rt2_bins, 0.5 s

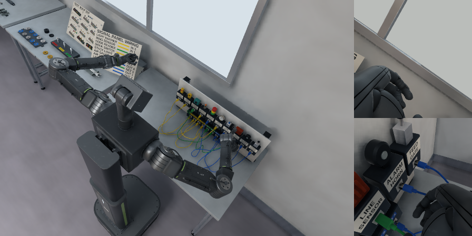R 579 -368 172, 53 42 -73, 13 -90 -42, 14, tips 14 20 91, 14 58 92, 5 37 63, -8 33 55, -18 33 50. L 505 400 390, 56 -79 -26, -82 -57 0, 14, tips 14 -21 91, 14 -58 91, 5 -37 62, -8 -33 56, -18 -33 50. Base. Camera -319 -475 1390, 52 31 -79, 64 -75 13

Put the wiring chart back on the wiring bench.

0 128 128 128 128 128 128 209 128 128 128 128 128 128 128 128 128 128 128 128 128 128 128 128 128 128 128 128 128 210 128 128 128 128 128 128 128 128 128 128 128 128 128 128 128 128 128 128
